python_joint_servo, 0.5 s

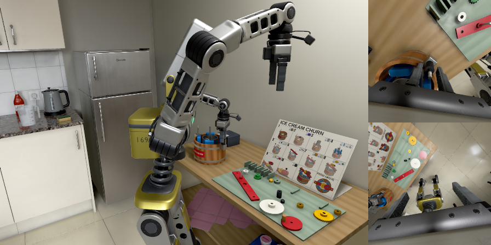R joints 158 11 -130 65 -25 106 -141, 391 -100 575, 0 0 -100, 0 -100 0, 110. L joints 70 111 -86 124 -92 74 -5, 243 463 161, 0 0 -100, -31 -95 0, 35. Torso joints 465. Base. Camera 204 -955 712, -13 95 -30, 99 12 -2
right.servo_j([2.751, 0.191, -2.273, 1.140, -0.434, 1.852, -2.464])
right.gripper.move(0.110)
left.servo_j([1.228, 1.932, -1.499, 2.156, -1.609, 1.297, -0.086])
left.gripper.move(0.035)
torso.move(0.465)
base.move(0.000, 0.000, 0.000)

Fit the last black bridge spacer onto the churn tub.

right.servo_j([2.750, 0.190, -2.273, 1.138, -0.434, 1.852, -2.464])
left.servo_j([1.305, 1.846, -1.333, 2.192, -1.520, 1.520, 0.010])
